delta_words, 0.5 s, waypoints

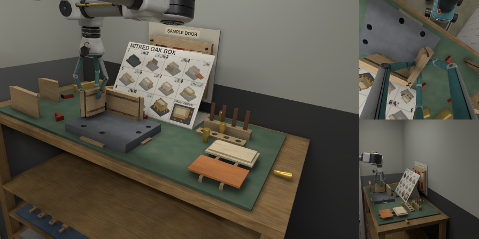R -284 329 959, 0 100 0, -87 0 49, 25, tips 0 -17 200, 17 10 200, -17 10 201. Base. Camera 456, 3 39 92, 100 -8 0

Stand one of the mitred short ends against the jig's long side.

R right 3 down 13 away 17 tipaway 2 tipright 1 close 14t500512496i497492498m503492499 B500500500
